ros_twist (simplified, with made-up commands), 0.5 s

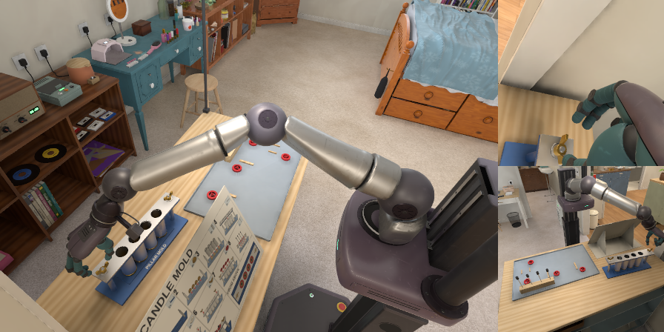R 704 322 184, 4 -2 -100, 45 90 0, 38, tips 15 21 124, 24 73 125, 6 74 125, -10 41 66, -21 39 60. Base. Camera 279 539 891, 20 -69 -70, -93 -35 8

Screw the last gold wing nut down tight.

twist: {linear: {x: 0.001, y: -0.006, z: -0.001}, angular: {x: 0.03, y: 0.05, z: -0.21}}
gripper: {position: 0.037}
thumb: {thumb_x: 0.000, thumb_y: 0.000, thumb_z: 0.000}
index: {index_x: 0.000, index_y: 0.000, index_z: 0.000}
middle: {middle_x: 0.000, middle_y: 0.000, middle_z: 0.000}
ring: {ring_x: 0.000, ring_y: 0.000, ring_z: 0.000}
little: {little_x: 0.000, little_y: 0.000, little_z: 0.000}
cmd_vel: {linear: {x: 0.000, y: 0.000}, angular: {z: 0.000}}
